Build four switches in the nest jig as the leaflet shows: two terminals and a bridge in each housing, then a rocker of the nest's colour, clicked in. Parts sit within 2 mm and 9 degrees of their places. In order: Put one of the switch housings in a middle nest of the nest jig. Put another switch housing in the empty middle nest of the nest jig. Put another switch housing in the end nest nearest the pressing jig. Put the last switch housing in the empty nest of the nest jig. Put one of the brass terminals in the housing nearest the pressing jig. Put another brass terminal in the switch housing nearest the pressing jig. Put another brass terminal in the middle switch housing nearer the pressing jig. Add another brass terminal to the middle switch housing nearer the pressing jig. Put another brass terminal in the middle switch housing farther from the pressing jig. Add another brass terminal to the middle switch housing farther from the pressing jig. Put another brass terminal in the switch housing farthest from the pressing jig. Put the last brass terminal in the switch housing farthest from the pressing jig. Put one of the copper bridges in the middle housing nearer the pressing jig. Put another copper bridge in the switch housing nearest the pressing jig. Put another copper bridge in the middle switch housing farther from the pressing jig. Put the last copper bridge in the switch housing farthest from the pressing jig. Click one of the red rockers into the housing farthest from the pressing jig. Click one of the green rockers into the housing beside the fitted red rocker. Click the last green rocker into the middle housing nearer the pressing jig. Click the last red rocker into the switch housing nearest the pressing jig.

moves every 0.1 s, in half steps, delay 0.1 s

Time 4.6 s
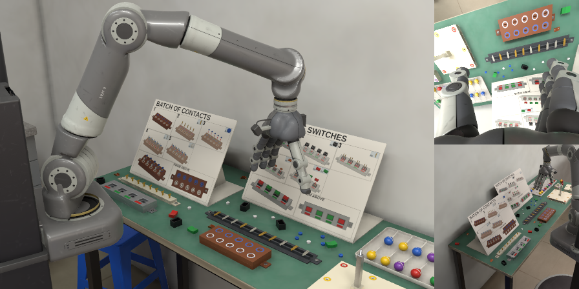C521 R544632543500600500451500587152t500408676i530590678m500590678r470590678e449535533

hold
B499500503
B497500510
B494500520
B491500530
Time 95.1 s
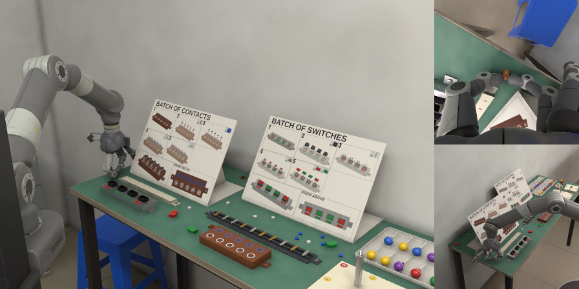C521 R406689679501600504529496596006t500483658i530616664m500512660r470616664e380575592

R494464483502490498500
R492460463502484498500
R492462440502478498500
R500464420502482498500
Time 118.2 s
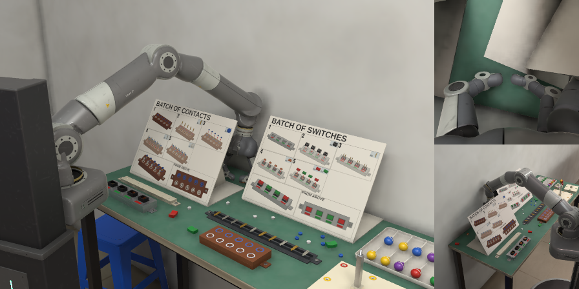C521 R519688657486599493408490538014t500481657i530625657m500518660r470624657e459571614

R500478500500502500500t500492501m500505500
R504462499502510500500t500495501
R508454498502522498500t500498500e489476494
R515468495504546497500e487478497
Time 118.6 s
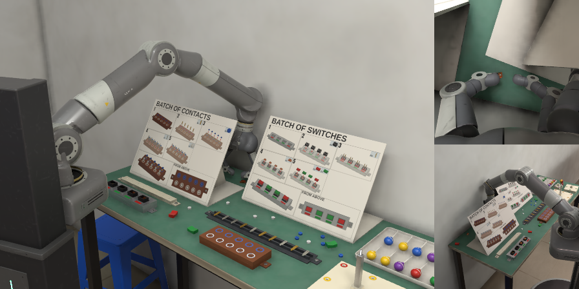C521 R520682657486599495410490543024t500475658i530625657m500522660r470624657e458568613

R517486494505566495500t500501500
R517502492505572493500t500501500
R513510495505568493500
R510512498503554493500
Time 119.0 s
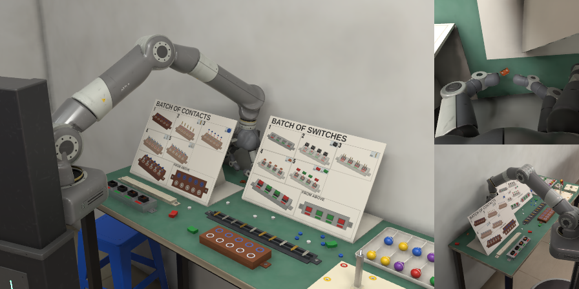C521 R523680656489599503436491576024t500475658i530625656m500523660r470624657e455563612

R504512499503536495500
R500506498502518498500
hold
R500500500
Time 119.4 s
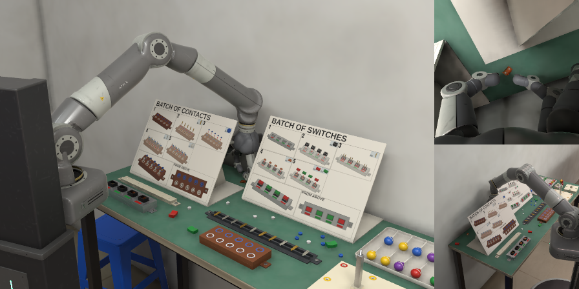C521 R525682656494600507461491592024t500475658i530625656m500523660r470624657e453562613

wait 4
R498500502
hold
hold
hold
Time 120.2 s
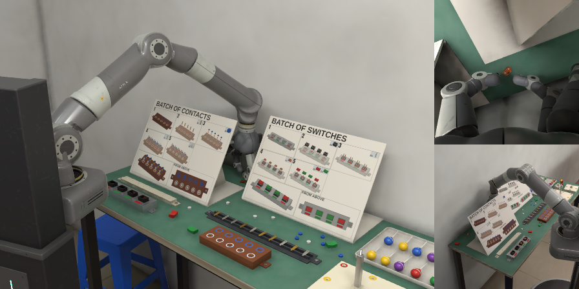C521 R525682656494600507461491592024t500475658i530625656m500523660r470624657e453562613

R501504506496498501500
R500510510494496501500
R500516508494496501500
R501520504
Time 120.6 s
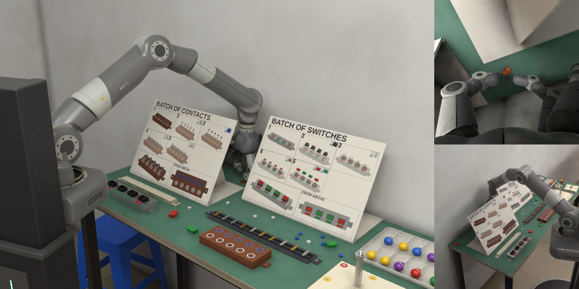C521 R525683657493600505460493591024t500475658i530625657m500523660r470624657e453564614

R500522500
R500522500
R500514500
R500508500
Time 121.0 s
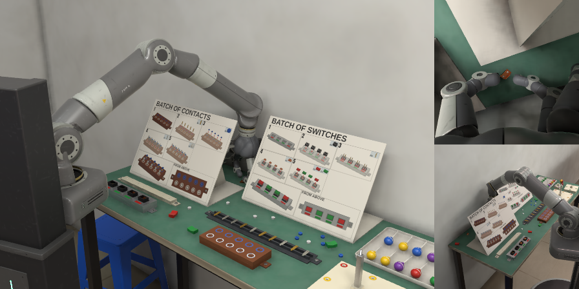C521 R525688658493600503459494591024t500475658i530625657m500523660r470624657e455568616

R500504500
hold
hold
Rt500504500m500495500
Rt500505500
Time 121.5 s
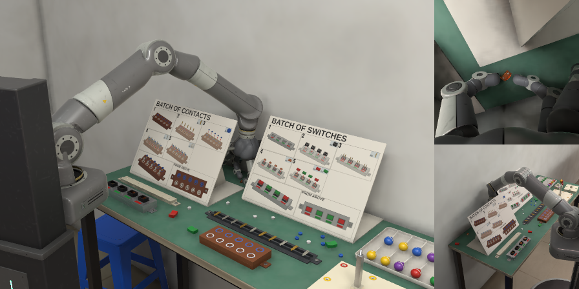C521 R525689658493600503459494591024t500475658i530625656m500523660r470624657e455568616

Rm500495500
Rt500504500m500495500
Rt500503500m500495500
Rt500503500m500495500
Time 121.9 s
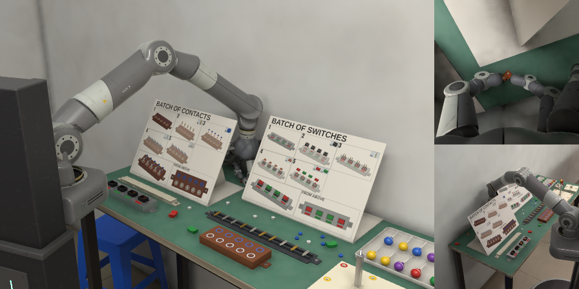C521 R525689658493600503459494591014t500480658i530625657m500517660r470624657e455568616

Rt500500499i500498502m500498498r500499500
Rt500501499i500495504m500497499r500498502
Rt500501499i500494505m500498499r500497502
Rt500505500i500502499m500496501r500503497
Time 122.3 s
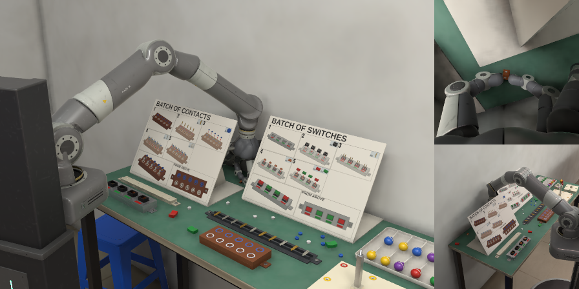C521 R525689658493600503459494591008t500481658i530623658m500513660r470621660e455568616

Rm500496501
Rt500500501m500496501
Rt500500499i500500499m500500499r500501499
Ri500496503m500500499r500497503
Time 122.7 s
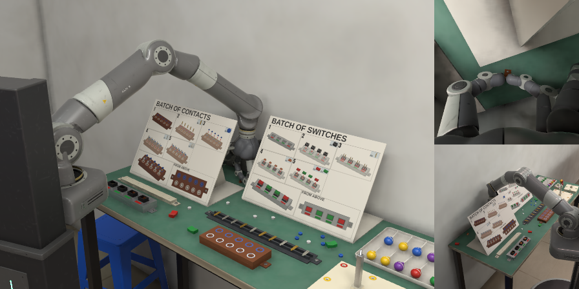C521 R525689658493600503459494591001t500485658i530624657m500509660r470623658e455568616

Rt500502499i500494505m500499499r500495505
Ri500496503r500494505
Rt500502500i500496503r500498502
R500496500i500496503
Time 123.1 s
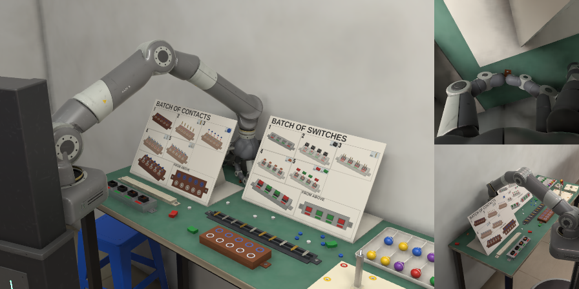C521 R525689658493600503459494591000t500485657i530620661m500508659r470620662e455568616

R500492500
R500486500i500498502r500502498
R500484500
hold
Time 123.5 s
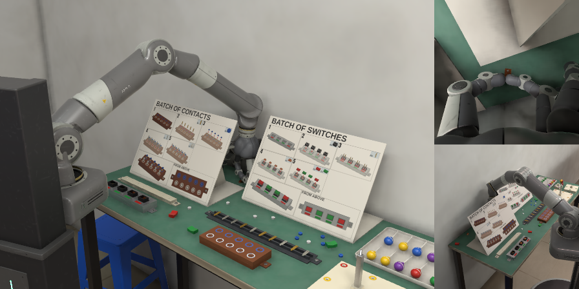C521 R525687658493600503459494591000t500486657i530616664m500508659r470619662e455567616

hold
hold
R500498500
hold
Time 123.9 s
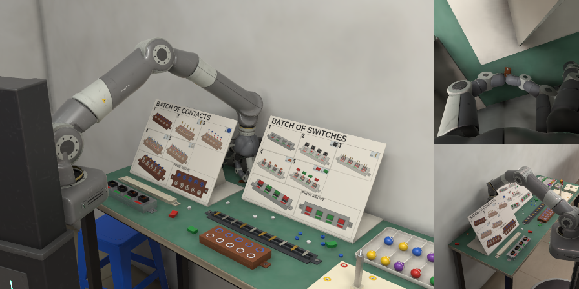C521 R525686658493600503459494591000t500486657i530616664m500508659r470615665e454567616

hold
R498500500500496500500m500501500r500504497
R496500503500492498500t500497500i500504497m500505501
R496500503498492498500t500494500i500508494m500509501r500505496
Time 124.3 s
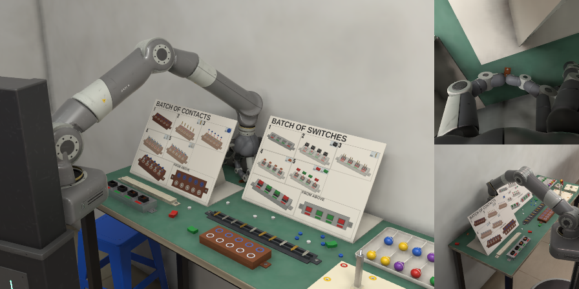C521 R525686658493600503458494590000t500486657i530616664m500508659r470616665e454567615

R497500505498492500500t500493500i500508493m500510501r500505496
R498500502498492500500r500505495
R498502500498494500500r500505496
R498508500i500505496m500501500r500505496
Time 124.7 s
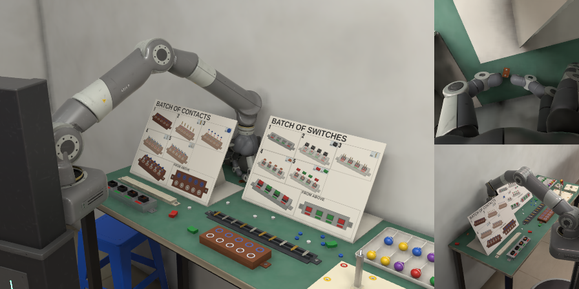C521 R524686658493600501452496587015t500480657i530620661m500518660r470620661e454567616

R498516500i500505496r500503497
R500516500r500503497
R500510500
R500504500
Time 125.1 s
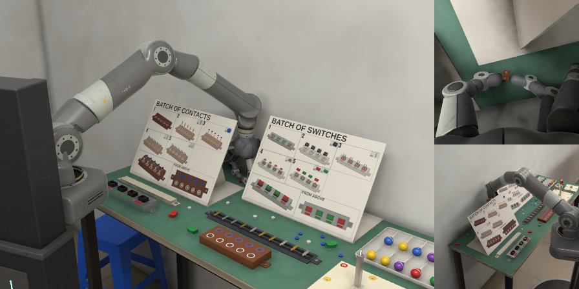C521 R524689658493600501451496587016t500479657i530624658m500519660r470623658e455568617

hold
hold
Rt500504501m500496500
Rt500505501m500495500
Rt500505500m500495500
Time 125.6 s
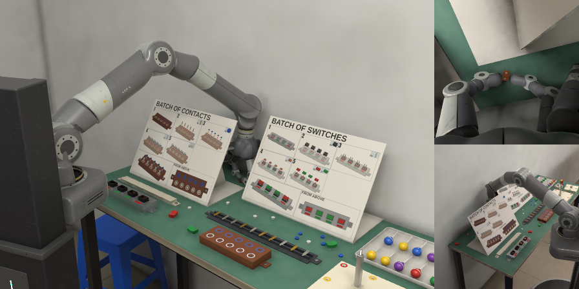C521 R524689658493600501451496587015t500479658i530625657m500518660r470625657e455569617

Rt500504500m500495500
Rt500504500m500495500
Rm500495500
Rt500500498i500499501m500498498r500498502
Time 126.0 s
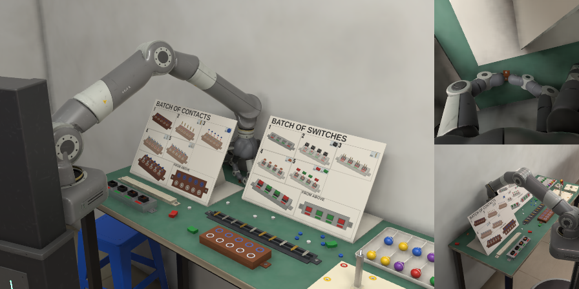C521 R524689658493600501451496587006t500484659i530625657m500513661r470625657e455569617

R500502500t500500498i500497502r500495504
Ri500496503r500494505
Ri500496503r500494505
Ri500495504r500496503
